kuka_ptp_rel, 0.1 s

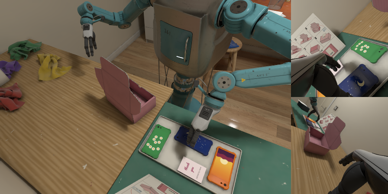R joints 11 47 20 116 86 -82 -34, 438 -333 153, 17 20 -97, 62 74 26, 96, tips 15 -12 123, 21 102 126, 4 106 125. L joints 68 85 -82 134 33 -63 78, 420 355 74, 2 0 -100, -98 -22 -2, 82, tips 15 2 125, 21 -95 125, 4 -95 125. Torso joints 271. Base. Camera 757 484 664, -42 -52 -75, -73 68 -6

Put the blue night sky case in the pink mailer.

R: PTP_REL {A1 0.12, A2 0.01, A3 -0.15, A4 -0.08, A5 -0.05, A6 0.02, A7 0.02}
L: PTP_REL {A1 -2.07, A2 -1.85, A3 -1.10, A4 -1.90, A5 -5.90, A6 1.13, A7 3.43}
